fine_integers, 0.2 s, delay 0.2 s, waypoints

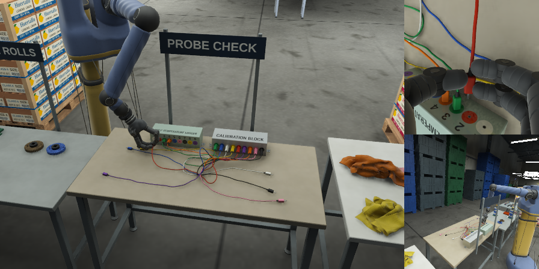R 42 -886 56, 51 -32 -80, -68 42 -60, 4, tips 0 -16 159, 15 8 160, -15 12 160. Base. Camera -352 -2429 1123, 34 77 -54, 91 -41 0
4184,-88613,5578,-13298,23787,-7992,384,0,-1614,15877,1517,827,16044,-1517,1214,16039,0,0,0

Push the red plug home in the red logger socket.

6281,-86042,4028,-13412,23799,-7892,52,0,322,14583,1517,-847,14934,-1517,-654,15000,-37,7,0
